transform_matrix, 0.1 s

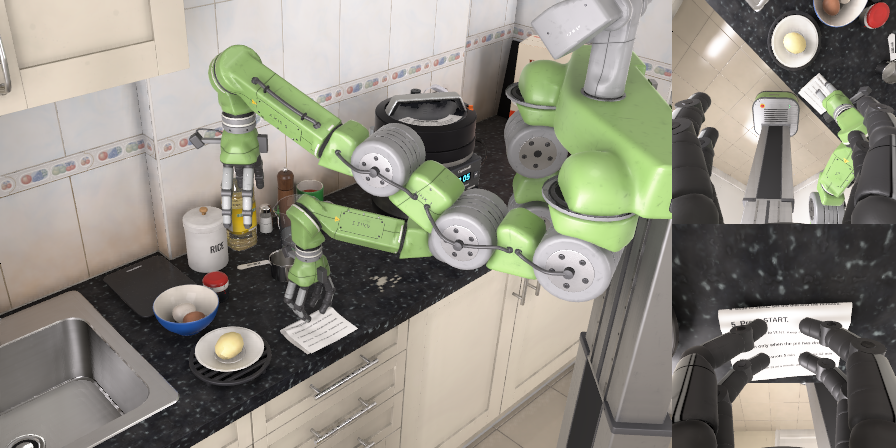R 529 -232 962, -1 0 -100, -69 -73 1, 28, tips 18 -22 147, 18 22 147, -18 22 147, -18 -22 146. L 633 -66 1337, 0 0 -100, 0 -100 0, 126, tips 18 74 147, 18 -74 147, -18 -74 147, -18 74 147. Camera 389 1146 2022, 5 -86 -51, -100 -6 1
right matrix: 0.728 -0.686 -0.006 0.529 -0.686 -0.728 -0.005 -0.232 -0.001 0.007 -1.000 0.962; gripper: 0.028; thumb: 0.018 -0.022 0.147; index: 0.018 0.022 0.147; middle: -0.018 0.022 0.147; ring: -0.018 -0.022 0.146
left matrix: 1.000 0.000 -0.002 0.633 0.000 -1.000 0.002 -0.066 -0.002 -0.002 -1.000 1.337; gripper: 0.126; thumb: 0.018 0.074 0.147; index: 0.018 -0.074 0.147; middle: -0.018 -0.074 0.147; ring: -0.018 0.074 0.147

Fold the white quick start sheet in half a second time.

right matrix: 0.734 -0.679 0.001 0.533 -0.679 -0.734 -0.003 -0.232 0.003 0.001 -1.000 0.939; gripper: 0.027; middle: -0.018 0.022 0.146
left matrix: 1.000 0.000 -0.004 0.634 0.000 -1.000 0.002 -0.066 -0.004 -0.002 -1.000 1.337
